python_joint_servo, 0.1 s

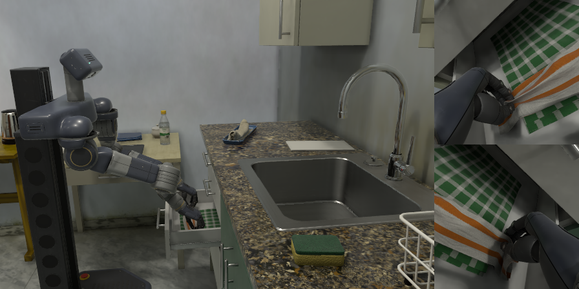R joints -13 63 -115 64 31 -63 109, 455 107 504, 0 0 -100, 100 0 0, 0, tips 17 52 122, 21 67 126, 3 66 125, -12 64 122, -28 66 110. L joints 90 49 -113 85 35 -33 21, 452 355 501, 0 0 -100, -100 0 0, 0, tips 16 -40 123, 21 -55 126, 4 -54 125, -13 -54 122, -29 -55 110. Torso joints 374. Base. Camera 389 -1378 1334, 12 95 -27, 99 -13 -1
right.servo_j([-0.228, 1.105, -2.002, 1.114, 0.546, -1.108, 1.903])
right.gripper.move(0.000)
right.move_thumb(0.017, 0.052, 0.122)
right.move_index(0.021, 0.067, 0.126)
right.move_middle(0.003, 0.066, 0.125)
right.move_ring(-0.012, 0.064, 0.122)
right.move_little(-0.028, 0.066, 0.110)
left.servo_j([1.574, 0.857, -1.980, 1.484, 0.608, -0.579, 0.359])
left.gripper.move(0.000)
left.move_thumb(0.016, -0.040, 0.123)
left.move_index(0.021, -0.055, 0.126)
left.move_middle(0.004, -0.054, 0.125)
left.move_ring(-0.013, -0.054, 0.122)
left.move_little(-0.029, -0.055, 0.110)
torso.move(0.374)
base.move(0.000, 0.000, 0.000)

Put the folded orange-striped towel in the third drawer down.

right.servo_j([-0.226, 1.105, -2.002, 1.114, 0.544, -1.107, 1.904])
right.gripper.move(0.036)
right.move_thumb(0.016, 0.022, 0.123)
right.move_index(0.021, 0.074, 0.125)
right.move_middle(0.004, 0.074, 0.125)
right.move_ring(-0.012, 0.074, 0.122)
right.move_little(-0.028, 0.076, 0.110)
left.gripper.move(0.037)
left.move_thumb(0.015, -0.019, 0.124)
left.move_index(0.020, -0.074, 0.126)
left.move_middle(0.004, -0.073, 0.125)
left.move_ring(-0.012, -0.071, 0.122)
left.move_little(-0.029, -0.072, 0.110)
